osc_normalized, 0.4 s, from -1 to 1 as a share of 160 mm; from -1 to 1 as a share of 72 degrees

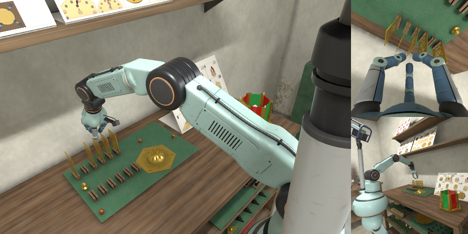R 736 131 993, 36 -2 -93, 3 100 -1, 17, tips 0 -17 147, 14 8 146, -14 8 147. Base. Camera -61 406 1587, 61 -55 -57, -69 -72 -5

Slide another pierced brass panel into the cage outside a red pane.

[0.112, 0.265, -0.151, 0.006, 0.006, 0.024, 0.75, 0.000, 0.000, 0.000, 0.000, 0.000, 0.000, 0.000, 0.000, 0.000, 0.000, 0.000, 0.000]
